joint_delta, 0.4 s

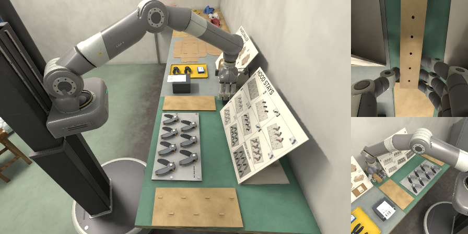R joints -10 62 -8 60 -11 69 95, 772 72 854, 0 0 -100, -37 -93 0, 34, tips 0 -29 175, 30 28 178, 0 28 178, -30 28 178. Torso joints 770. Base. Camera 307 -674 1485, 16 71 -68, 96 -27 -6

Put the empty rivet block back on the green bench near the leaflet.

R509514519500489478517485t500520493i500489497m500488497r500488497 B500500500
